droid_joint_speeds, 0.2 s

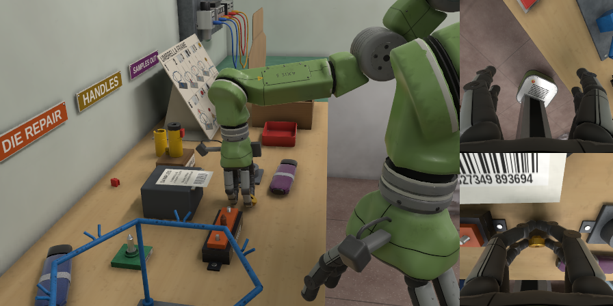R joints 12 -8 37 55 147 107 -114, 443 -268 19, -7 3 -100, -36 -93 0, 0, tips 19 -7 146, 18 6 146, -18 21 147, -18 -20 147. L joints 18 -19 47 86 131 138 -133, 437 296 178, 9 -3 -100, 44 -89 7, 126, tips 18 74 147, 18 -74 147, -18 -74 147, -18 74 147. Torso joints 800. Base. Camera 647 602 522, -18 -90 -40, -98 21 -3

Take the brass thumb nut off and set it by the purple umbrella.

[0.00, 0.04, -0.04, -0.01, 0.04, -0.08, 0.04, 1.00, 0.000, 0.000, 0.000, 0.000, 0.000, 0.000, 0.000, 0.000, 0.000, 0.000, 0.000, 0.000, 0.00, 0.00, 0.00, 0.00, 0.00, 0.00, 0.00, 0.00, 0.000, 0.000, 0.000, 0.000, 0.000, 0.000, 0.000, 0.000, 0.000, 0.000, 0.000, 0.000, 0.000, 0.000, 0.000, 0.00]
